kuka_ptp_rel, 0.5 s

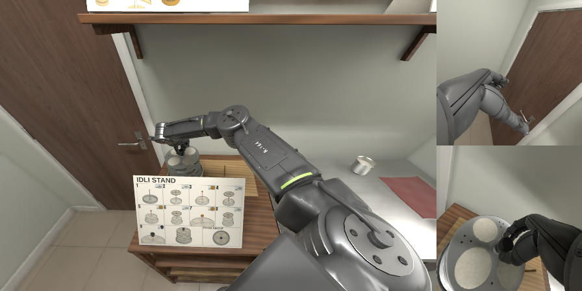R joints 92 19 -117 60 67 -73 103, 677 -210 1107, 0 0 -100, 61 -79 0, 27, tips 11 19 104, 21 59 105, 6 59 105, -8 33 50, -18 33 45. L joints 134 56 -95 130 59 -81 153, 498 150 1523, 73 -56 -39, -62 -78 -3, 81, tips 13 10 103, 18 -89 104, 3 -89 105, -11 -90 102, -24 -88 86. Torso joints 925. Base. Head -35 40. Camera 124 -47 1604, 62 -44 -65, -58 -82 0

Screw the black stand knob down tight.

R: PTP_REL {A1 2.17, A2 14.58, A3 -0.78, A4 12.57, A5 3.10, A6 32.85, A7 -48.61}
R: GRIP(35.4)
R: SET_thumb({thumb_x 0.3, thumb_y -4.8, thumb_z 0.3})
R: SET_index({index_x 0.1, index_y 2.9, index_z 0.2})
R: SET_middle({middle_x 0.0, middle_y 4.3, middle_z 0.6})
L: PTP_REL {A1 -0.17, A2 0.21, A3 -0.12, A4 0.14, A5 -0.23, A6 0.15, A7 0.04}
SET_torso({t1 1.2})
